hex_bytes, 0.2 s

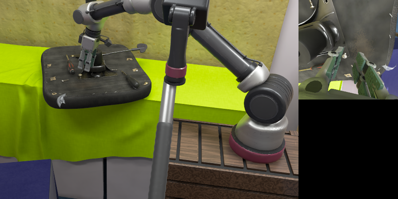R -233 681 1351, -22 97 6, -23 1 -97, 34. Camera 830, 3 53 85, 100 -6 0

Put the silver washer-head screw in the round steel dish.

7807F78D2844962ABBB18
